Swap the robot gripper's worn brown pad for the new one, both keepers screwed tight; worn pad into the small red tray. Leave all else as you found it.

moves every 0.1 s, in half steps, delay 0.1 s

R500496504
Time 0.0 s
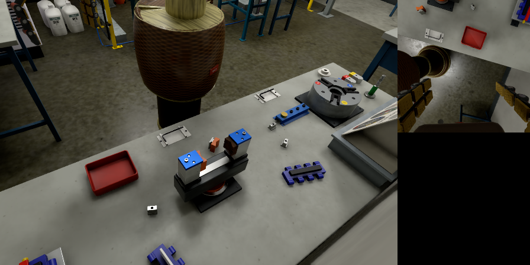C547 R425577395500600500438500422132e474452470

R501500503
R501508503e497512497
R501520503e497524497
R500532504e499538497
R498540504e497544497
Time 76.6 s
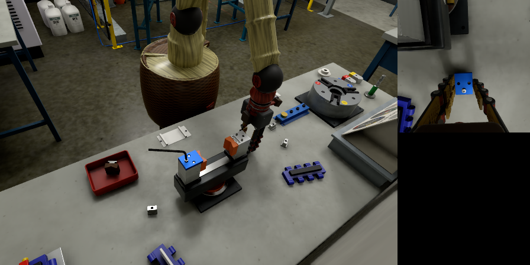C547 R556661390500600500446500584039e522514453

R490370489
R489364484
R489362480
R484366473
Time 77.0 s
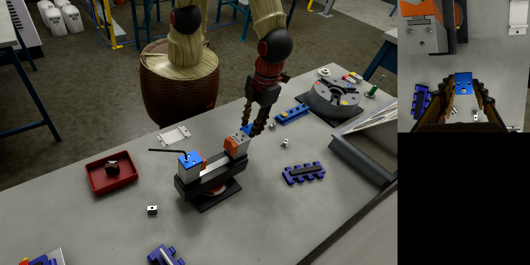C547 R554634387501600499446501584039e514505464

R469386451502498501500
R452412426
R440454408
R440486403
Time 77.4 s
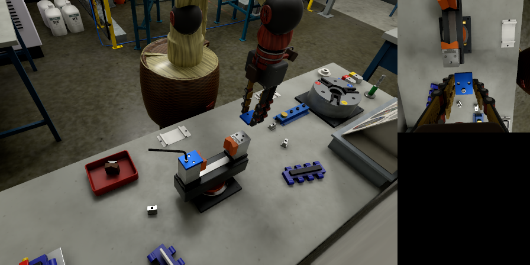C547 R546616374501600500445500584039e510504462

R455516429
R473528462
R491522491
hold
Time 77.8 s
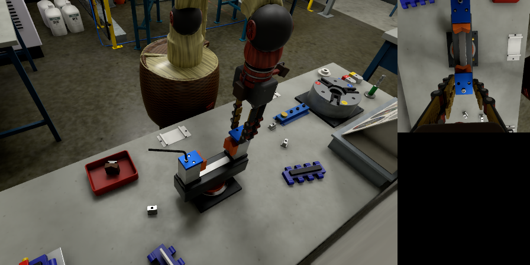C547 R540621363500600501446499584039e510507454

R500494504
hold
hold
hold
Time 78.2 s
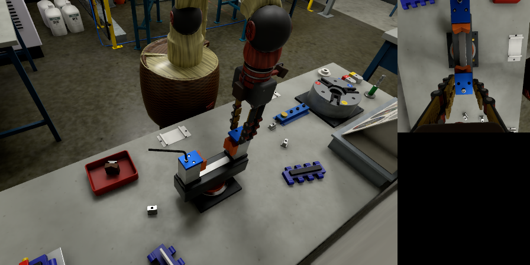C547 R540621363500600500445500584039e510507454

hold
R504498506
R506500507497500501500
R506504507
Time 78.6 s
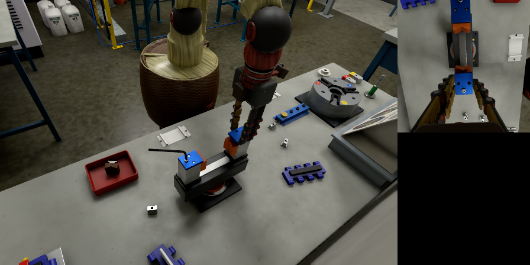C547 R540621364500600500445500584039e510507454

R502506505
R501506503
R499506502
R499506502
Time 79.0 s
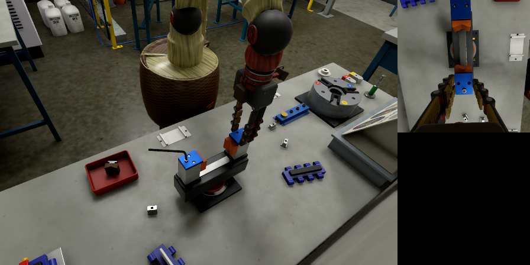C547 R541623364500600499445500584039e511507454

R501508503
hold
hold
R499496502
hold
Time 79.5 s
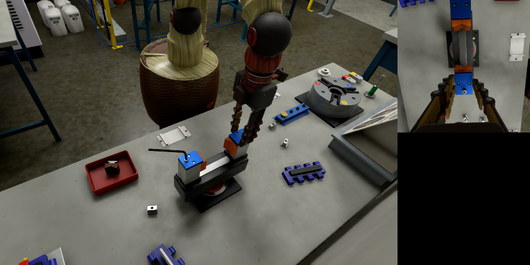C547 R541624364500600500445500584039e511508453

hold
hold
R498496504500500500500
hold
hold
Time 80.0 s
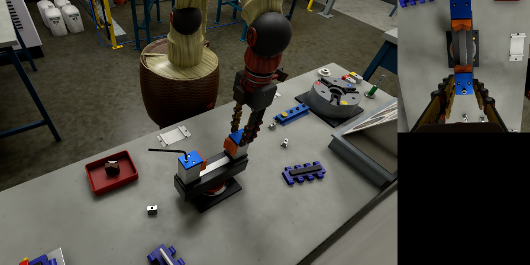C547 R541624364500600500445500584039e511508453

hold
R498496504500500500511
hold
hold
hold
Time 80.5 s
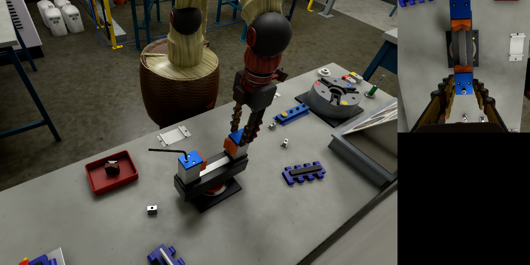C547 R540624364500600500445500584044e511508453

R501496503
hold
R501494503
R501480503
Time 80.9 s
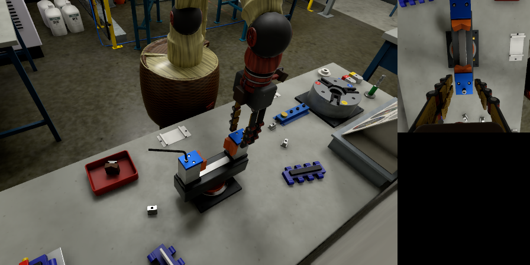C547 R541624364500600500445500584050e511508453

R496462500497502501500
R480444495497512501500
R457440488500524500500
R425460471501534498500
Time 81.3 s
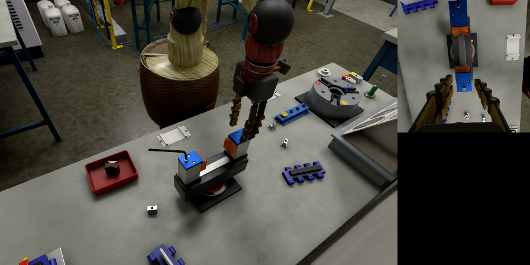C547 R537614362499600499452501588050e509506456

R402486459501542498470
R390500453500544500500
R387500454500544500500
R387496454499544502500
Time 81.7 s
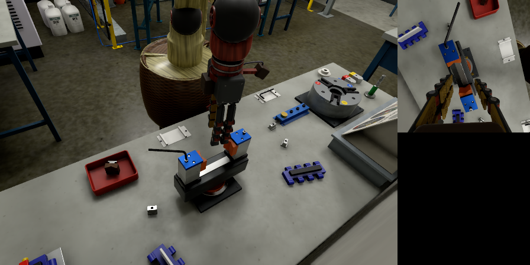C547 R516613353501600500480500598050e502507451

R390496457499544502500
R402496460499540502500
R416500467499534502500
R438500477499524502500
